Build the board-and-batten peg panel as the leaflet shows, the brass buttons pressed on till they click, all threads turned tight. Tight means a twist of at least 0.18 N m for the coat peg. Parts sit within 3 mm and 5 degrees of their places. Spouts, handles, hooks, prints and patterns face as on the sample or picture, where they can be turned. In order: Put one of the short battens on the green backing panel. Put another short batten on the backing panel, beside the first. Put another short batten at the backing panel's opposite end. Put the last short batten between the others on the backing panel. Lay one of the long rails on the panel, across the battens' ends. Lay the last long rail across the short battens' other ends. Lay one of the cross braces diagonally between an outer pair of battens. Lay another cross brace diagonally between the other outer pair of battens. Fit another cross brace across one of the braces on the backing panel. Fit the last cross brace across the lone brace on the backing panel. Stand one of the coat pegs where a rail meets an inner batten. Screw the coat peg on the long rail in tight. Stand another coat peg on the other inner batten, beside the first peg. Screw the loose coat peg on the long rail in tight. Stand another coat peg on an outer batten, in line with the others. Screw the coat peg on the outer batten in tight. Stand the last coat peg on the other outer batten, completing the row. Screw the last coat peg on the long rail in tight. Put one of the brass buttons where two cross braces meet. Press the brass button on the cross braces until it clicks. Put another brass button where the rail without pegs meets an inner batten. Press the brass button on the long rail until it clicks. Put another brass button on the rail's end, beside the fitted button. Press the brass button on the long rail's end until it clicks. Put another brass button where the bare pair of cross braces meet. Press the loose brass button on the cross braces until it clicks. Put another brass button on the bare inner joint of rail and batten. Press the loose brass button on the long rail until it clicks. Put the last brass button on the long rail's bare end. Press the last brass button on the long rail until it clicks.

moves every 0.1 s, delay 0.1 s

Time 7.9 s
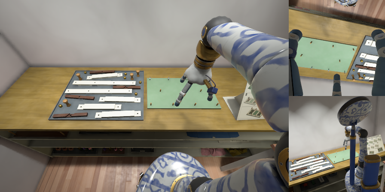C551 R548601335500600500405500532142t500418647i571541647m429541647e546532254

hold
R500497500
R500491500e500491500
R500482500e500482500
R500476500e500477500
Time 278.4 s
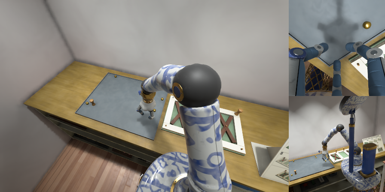C551 R504669350499600500600501501042t500472646i525514646m475515647e529550296

B500528499
B500532499
B500535500
B500539500
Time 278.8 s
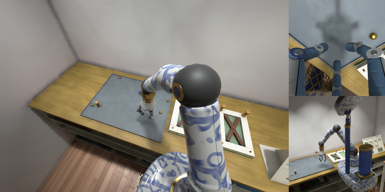C551 R504669350499600500600501501042t500472646i525514646m475515647e529550296

B500541500
B500545499
B500547499
B500548499
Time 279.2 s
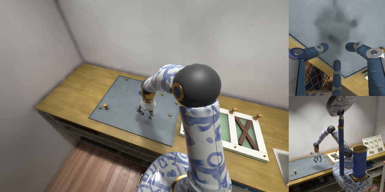C551 R504669350499600500600501501042t500472646i525514646m475515647e530550295

B500549500
B500550500
B500551500
B500552499
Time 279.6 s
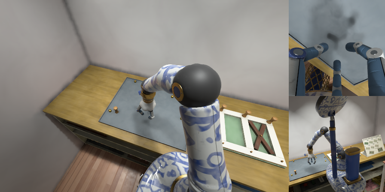C551 R504669350499600500600501501042t500472646i525514646m475515647e530550295

B500551499
B499548499
B499547500
B500546500
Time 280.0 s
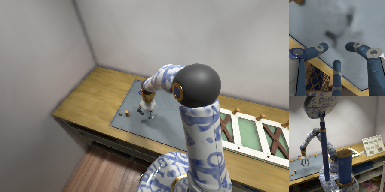C551 R504669350499600500600501501042t500472646i525514646m475515647e530550295

B500543500
B500540499
B500537499
B500533500
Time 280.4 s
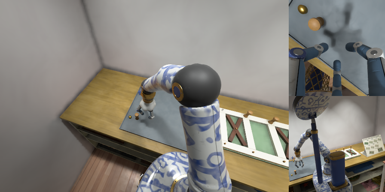C551 R505669350499600500600501501042t500472646i525514646m475515647e528550296

B500529500
B500525500
B500521500
B500517500
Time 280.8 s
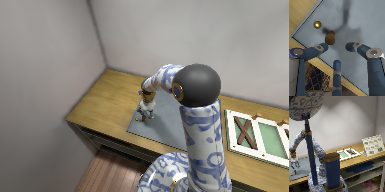C551 R505669350499600500600501501042t500472646i525514646m475515647e529550296

B500512500
B500507500
hold
hold
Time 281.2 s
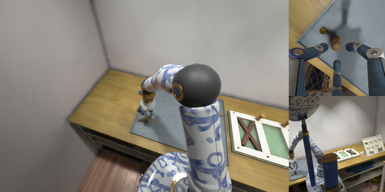C551 R505669350499600500600501501042t500472646i525514646m475515647e528550296

hold
hold
R500505497
R500510495
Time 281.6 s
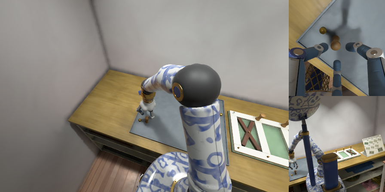C551 R505669350499600500600501501042t500472646i525514646m475515647e528550296

R499512496500500499500
R499513497
R500515498
R501516499t500502500i498499500m502498500
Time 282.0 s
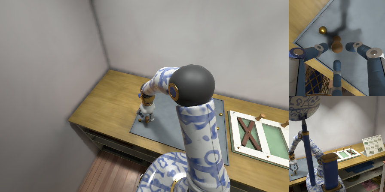C551 R504675348500600500600500501042t500471646i525514646m475515647e526552298

R500513500t500508500i493496500m507495500
R500508500t500511500i490494500m510494500
R500504500t500510500i490494500m510494500
R500502500t500503499i495498498m505497498
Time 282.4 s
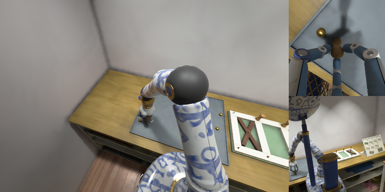C551 R504680348500600500600500501026t500480647i519511647m482511647e525554301

Rt500506497i492495495m509495495
Rt500510495i487492492m513492492
Rm513493493
Rt500506497i492496496m508496496
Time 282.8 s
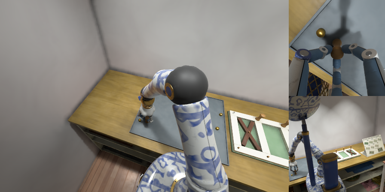C551 R504680348500600500600500501022t500481646i517509646m483509646e525555301

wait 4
R501501500
hold
hold
Rt500507497i490494496m510494495
Rt500508497i489493495m511493495
R500499500t500509496i488493494m512493494
R503492500500499500500
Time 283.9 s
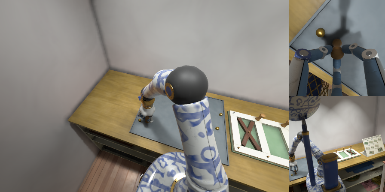C551 R504680348500600500600500501022t500481646i517510646m483509646e525555301

R509485501500498500500t500507497i490494496m510495495
R520479501500496500500t500506498i492495497m508496497
R531478502500494500500
R542481504500492500500
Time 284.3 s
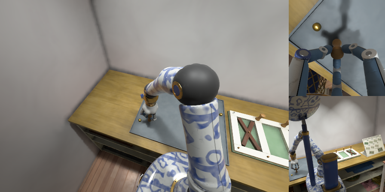C551 R510674349500600500600500505023t500481646i518510646m483510646e529551298

R549484505499490500500m508495496
R553486505499490499500
R554489504500490499500t500508497i490494495m510494495
R555491504500489499500t500509496i488493494m511493494
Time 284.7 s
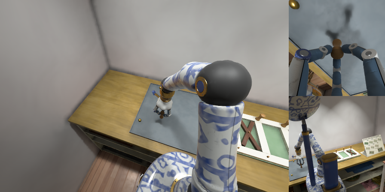C551 R528668351500600500599500517023t500481646i518510646m483509646e540547295

R555493505500489500500m512493494
R555494506500489500500t500509496
R554495505500489499500
R554495505500489499500
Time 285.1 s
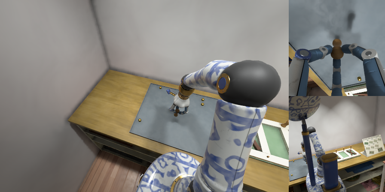C551 R555664353499600500594500535022t500481646i517509646m484509646e551546293

R554496505500489499500
R555497505500489499500
R555498505500489499500t500508496i490494495m509494495
R554498505500490500500t500509496i489493495m511493495
